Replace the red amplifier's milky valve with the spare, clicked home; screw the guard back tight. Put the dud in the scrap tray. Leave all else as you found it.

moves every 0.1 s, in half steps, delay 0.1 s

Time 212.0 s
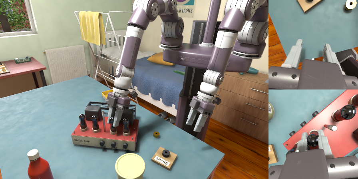C527 R477616393477593470420500560024e510502438 L566619393472593477477517596051e597499419

R505502504500500500511
hold
R504500502
hold
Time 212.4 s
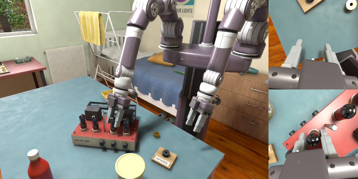C527 R477616394478593470420500560035e511502438 L565619393472593477477517596051e597499419

R502498501
hold
R503494503
R507478509
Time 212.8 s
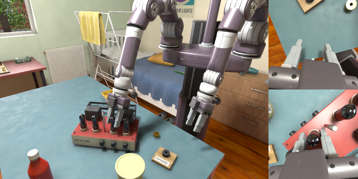C527 R477616393478593470420500560035e511501438 L565619393472593477477517596051e597499419

R513460514
R517440520
R519434526503502499500
R514448539509512495500
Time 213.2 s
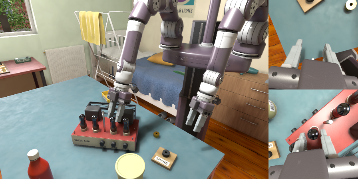C527 R479609396478593470420500560035e513494441 L565619393472593477477517596051e597499419

R509466550514524488500
R506484563519536486500
R500502581524552484500
R497516592523564486500
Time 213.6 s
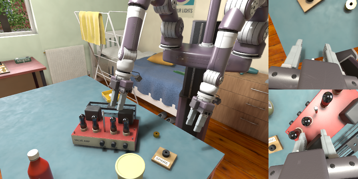C527 R480600405479596481430499571035e511482439 L565619393472593477477517596051e597499419

R499520600516570494500
R495518598509572504536
R492514586500564515500
R490512574492556523500
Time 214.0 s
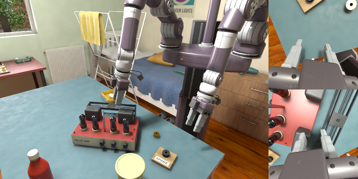C527 R479604424480598502470492595037e507481441 L565619393472593477477517596051e597499419

R487522562487548525500
R482538553486540522500
R479546539490528518500
R481542520
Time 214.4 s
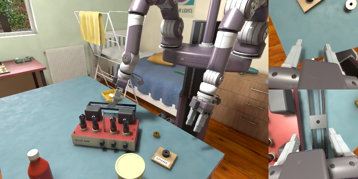C527 R475609437466594504505498600071e511488450 L565619393472593477477517596051e597499419

R486530507498504504500
Re501518507 Le498500499
hold
hold
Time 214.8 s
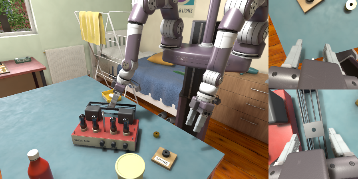C527 R472616440462592504512500599071e511496452 L565619393472593477477517596051e597499419

hold
hold
R494512504
R487526505
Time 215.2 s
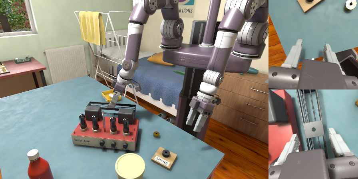C527 R472615440462592504511500599071e511496453 L565619393472593477477517596051e597499419

R484530506
R488526503499500502500
R492522503
R495518502
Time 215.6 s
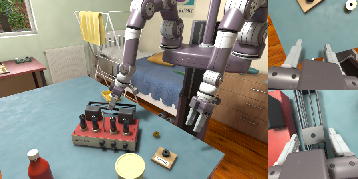C527 R469621440462592504512500599071e508502453 L565619393472593477477517596051e597499419

R497510501
hold
hold
hold
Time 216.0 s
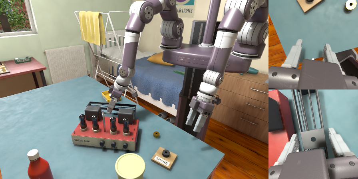C527 R468624441461592504511500599071e507505453 L565619393472593477477517596051e597499419

hold
R502498501500500500460
R502498501500500500460
R504498502500500500477
hold
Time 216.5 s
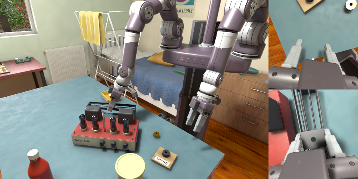C527 R468624441461592504511500599051e507505453 L565619393472593477477517596051e597499419

hold
hold
R501498503
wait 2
Re473490471
Re471490470
